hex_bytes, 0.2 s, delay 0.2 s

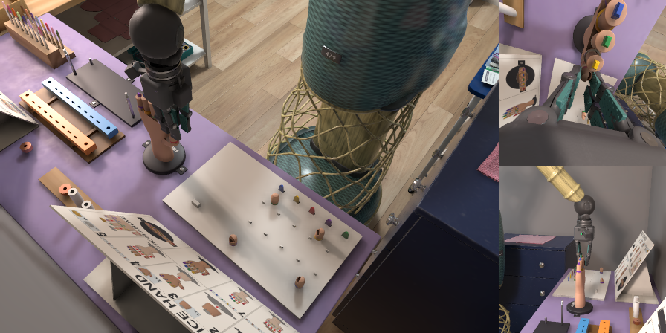R -144 621 538, 0 100 0, 62 0 78, 18. Camera 1628, 2 82 57, 100 -2 0

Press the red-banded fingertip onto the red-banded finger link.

8047FC8397FF7FF7EEFFF
